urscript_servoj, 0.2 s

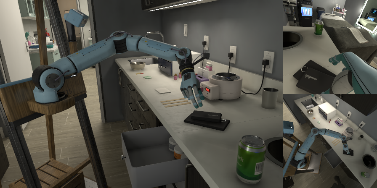R joints -72 70 -73 82 22 52 107, 876 216 959, 43 0 -90, 14 -99 7, 95, tips 15 -8 124, 24 102 125, 6 102 125, -10 40 66, -21 39 60. Torso joints 609. Camera 1146 -679 1306, -51 80 -32, 85 53 -5
servoj([-1.2621, 1.2243, -1.2709, 1.4260, 0.3770, 0.9121, 1.8639])
rq_move(2)
set_thumb([0.015, -0.008, 0.124])
set_index([0.024, 0.102, 0.125])
set_middle([0.006, 0.102, 0.125])
set_ring([-0.010, 0.040, 0.066])
set_little([-0.021, 0.039, 0.060])
set_torso([0.609])

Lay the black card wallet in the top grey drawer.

servoj([-1.2599, 1.2448, -1.2801, 1.3988, 0.3717, 0.9286, 1.8851])
set_thumb([0.015, -0.007, 0.125])
set_index([0.024, 0.102, 0.126])
set_ring([-0.010, 0.040, 0.067])
